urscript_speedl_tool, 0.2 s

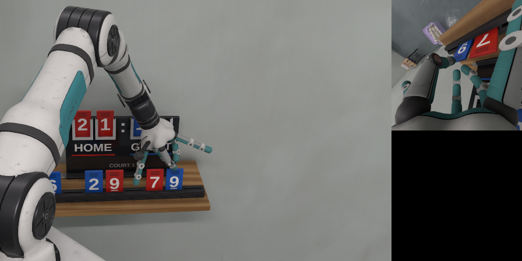R 1 773 1230, 46 88 12, -18 -4 98, 19, tips 0 -17 147, 113 -37 129, 10 14 147, -10 14 147, -113 -37 129. Base. Camera 892, 4 47 88, 100 -9 0

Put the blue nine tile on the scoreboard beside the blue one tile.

speedl(in_tool([0.020, 0.001, 0.082, 0.00, 0.00, 0.00]), a=5)
rq_move(242)
set_thumb([0.000, 0.010, 0.000])
set_index([0.000, 0.000, 0.000])
set_middle([-0.010, -0.010, 0.000])
set_ring([0.012, -0.016, 0.000])
set_little([0.000, 0.000, 0.000])
set_base([0.000, 0.000, 0.00])
